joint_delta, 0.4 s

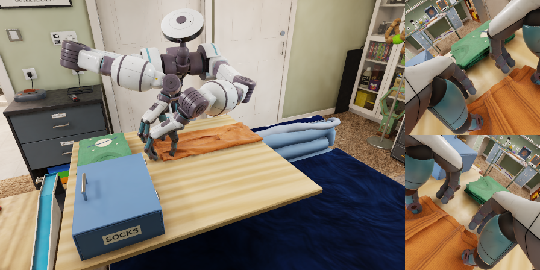R joints -24 131 59 123 73 -101 141, 680 -279 885, 8 -1 -100, 33 -94 4, 46, tips 21 25 153, 30 91 155, 5 91 154. L joints 120 1 -73 59 104 -72 -40, 807 -273 885, -8 -4 -100, 8 100 -4, 46, tips 21 -24 154, 30 -91 155, 6 -91 154. Torso joints 268. Base. Camera 1668 -394 1407, -84 28 -46, 33 94 -2

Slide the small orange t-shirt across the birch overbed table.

R496500496498495505501501t500500500i500500499m500500500 L496499500498498502498500t500500500i500500500m500500500 B500500500
